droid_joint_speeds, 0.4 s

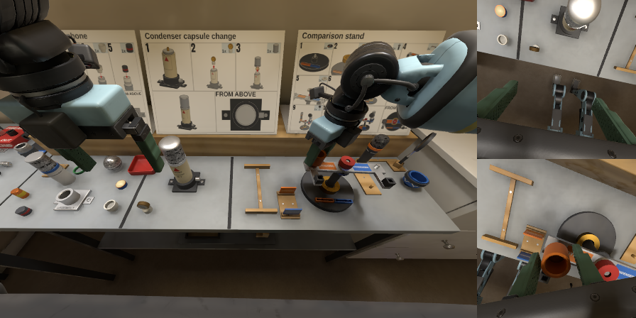R joints 135 44 -95 107 -80 90 -150, 499 -198 158, 1 2 -100, 55 -84 -1, 47. L joints 151 50 -90 124 -62 97 -104, 383 199 261, 0 0 -100, 0 -100 0, 110. Torso joints 328. Base. Head 1 49. Camera 217 2 465, 66 1 -75, 2 -100 0

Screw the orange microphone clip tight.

[0.04, -0.01, -0.04, -0.01, 0.02, 0.00, -0.36, 0.70, 0.01, 0.00, 0.00, -0.01, 0.01, 0.00, 0.00, 0.00, -0.003, 0.000, 0.000, 0.000, 0.00, 0.00]
